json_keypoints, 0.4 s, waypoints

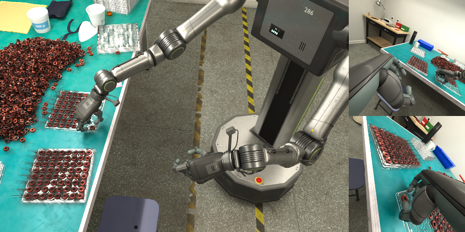R 877 -388 771, 0 -7 -100, 100 1 0, 18, tips 20 30 128, 20 81 129, 7 52 88, -12 48 79, -25 47 71. L 742 80 973, 2 -82 -58, -100 -3 0, 21, tips 20 -29 128, 20 -83 129, 8 -52 88, -12 -48 79, -25 -46 71. Camera 1138 494 1875, -42 -49 -77, -78 63 2
{"right": {"points": [877.1, -379.8, 890.9, 858.0, -388.7, 771.2, 896.3, -388.3, 771.2], "thumb": [20.3, 30.4, 127.8], "index": [20.3, 81.1, 129.4], "middle": [7.4, 52.0, 88.3], "ring": [-11.8, 47.5, 78.6], "little": [-25.0, 46.8, 70.8]}, "left": {"points": [739.9, 178.5, 1042.2, 721.8, 79.9, 973.1, 762.8, 80.9, 973.0], "thumb": [19.8, -28.6, 127.7], "index": [19.9, -82.9, 129.4], "middle": [7.5, -51.9, 88.2], "ring": [-12.0, -47.7, 78.5], "little": [-25.5, -46.3, 70.6]}}

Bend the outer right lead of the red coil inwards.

{"right": {"points": [812.2, -370.4, 995.2, 793.1, -379.4, 875.5, 831.6, -378.9, 875.5], "thumb": [20.3, 30.3, 127.7], "index": [20.3, 81.0, 129.4], "middle": [7.4, 52.2, 88.4], "ring": [-11.4, 47.3, 78.9], "little": [-25.3, 46.8, 70.2]}, "left": {"points": [739.7, 178.4, 1042.3, 721.5, 79.8, 973.2, 762.7, 80.9, 973.1], "thumb": [19.4, -29.1, 128.2], "index": [19.7, -82.9, 129.3], "middle": [7.5, -52.3, 87.9], "ring": [-11.8, -48.3, 78.1], "little": [-24.7, -46.2, 69.8]}}
